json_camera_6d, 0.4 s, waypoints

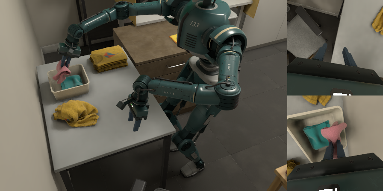R -433 -165 1400, -42 76 49, -82 -10 -56, 12. L -44 119 1089, -19 77 61, -37 -64 68, 51. Base. Camera 988, 0 -73 -68
{"right": {"position": [-0.433, -0.165, 1.400], "rotation": [0.381, 0.637, -0.670, -0.822, -0.099, -0.561], "gripper": 0.012}, "left": {"position": [-0.044, 0.119, 1.089], "rotation": [-0.910, 0.095, -0.405, -0.368, -0.637, 0.678], "gripper": 0.051}, "base": [0.000, 0.000, 0.000]}

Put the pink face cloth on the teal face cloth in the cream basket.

{"right": {"position": [-0.441, -0.128, 1.430], "rotation": [0.395, 0.633, -0.666, -0.801, -0.117, -0.587], "gripper": 0.006}, "left": {"position": [-0.044, 0.119, 1.089], "rotation": [-0.910, 0.095, -0.404, -0.368, -0.637, 0.678], "gripper": 0.051}, "base": [0.000, 0.000, 0.000]}
